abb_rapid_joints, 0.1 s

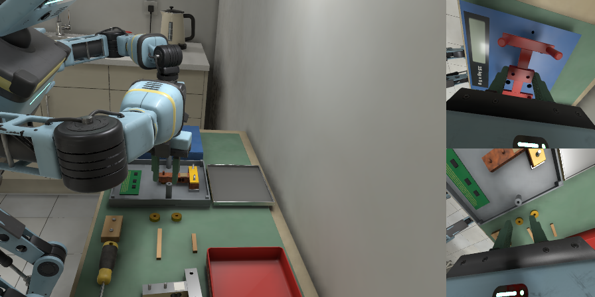R joints 128 33 -94 108 -84 88 -2, 478 -121 914, 0 1 -100, 97 -24 0, 36. L joints 125 56 -89 112 -86 93 -35, 482 271 917, 1 0 -100, 100 -1 1, 50. Torso joints 358. Base. Camera 465 -927 1393, 16 89 -43, 99 -14 9
T_ROB_R: MoveAbsJ [128.2,33.2,-93.6,107.6,-83.6,88.2,-1.9], vmax, fine, tool0;
T_ROB_R: g_MoveTo 36.3;
T_ROB_L: MoveAbsJ [124.7,55.5,-88.9,111.6,-86.4,93.2,-34.5], vmax, fine, tool0;
T_ROB_L: g_MoveTo 49.7;
Set_torso [357.9];
Set_base [0.0,0.0,0.0];

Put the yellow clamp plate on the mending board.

T_ROB_R: MoveAbsJ [127.9,24.3,-93.5,97.0,-83.3,88.3,-8.6], vmax, fine, tool0;
T_ROB_L: MoveAbsJ [124.8,55.5,-88.8,111.7,-86.3,93.2,-34.5], vmax, fine, tool0;
T_ROB_L: g_MoveTo 39.7;
Set_torso [357.0];
Set_base [0.1,0.1,0.0];
